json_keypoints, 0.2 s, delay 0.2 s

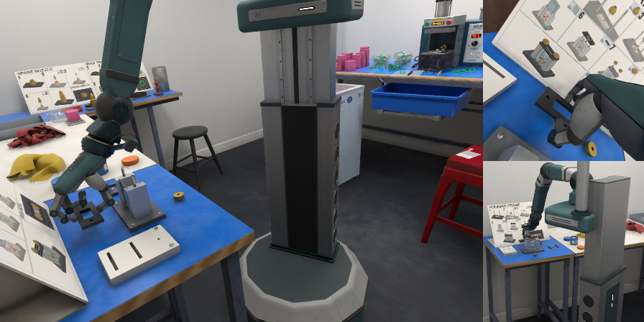R 652 -221 836, 3 4 -100, 90 -43 1, 23, tips 17 20 106, 17 73 108, 6 44 67. Base. Camera 969 345 1164, -80 -46 -39, -46 88 -10
{"arm": {"points": [649.1, -225.6, 956.2, 632.9, -211.5, 836.2, 671.7, -230.1, 836.5], "thumb": [17.0, 20.4, 106.2], "index": [16.8, 73.0, 107.6], "middle": [6.4, 43.7, 67.4]}, "base": [0.0, 0.0, 0.000]}

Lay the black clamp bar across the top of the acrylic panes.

{"arm": {"points": [608.7, -209.1, 1032.7, 599.0, -198.0, 912.8, 624.2, -210.1, 912.9], "thumb": [16.5, 23.6, 105.3], "index": [17.5, 68.2, 106.4], "middle": [6.4, 43.8, 63.9]}}
